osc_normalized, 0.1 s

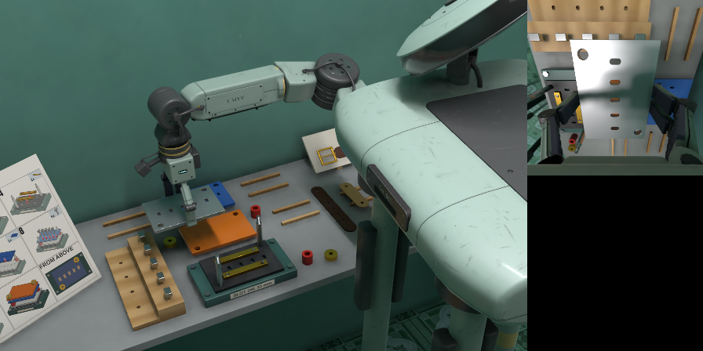R 533 397 909, 1 0 -100, 99 13 1, 104. Base. Camera -632 519 1774, 80 -21 -57, -29 -96 -5

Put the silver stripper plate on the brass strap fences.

[-0.129, -0.106, 0.025, 0.000, 0.000, 0.000, -0.50, 0.000, 0.000, 0.000]
